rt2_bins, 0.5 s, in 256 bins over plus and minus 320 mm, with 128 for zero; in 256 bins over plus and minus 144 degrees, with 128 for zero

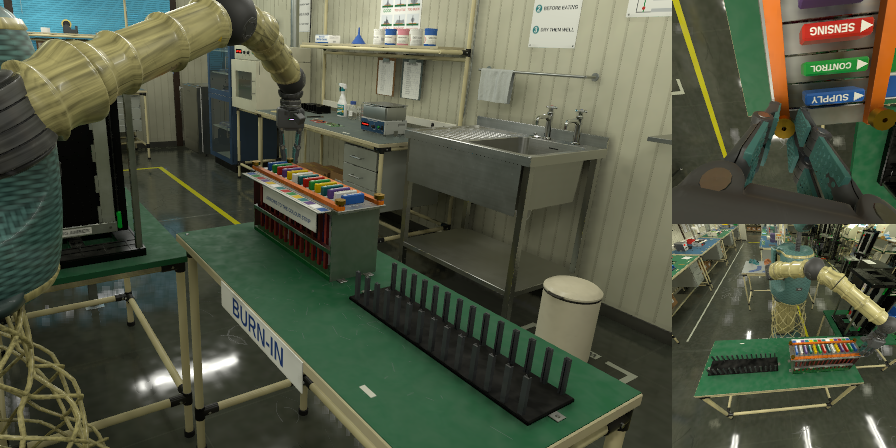R 914 189 216, 0 1 -100, -85 53 1, 20. Base. Camera -84 -1080 538, 65 69 -32, 73 -68 4

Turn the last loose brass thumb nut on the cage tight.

0 128 128 128 128 128 128 184 128 128 128
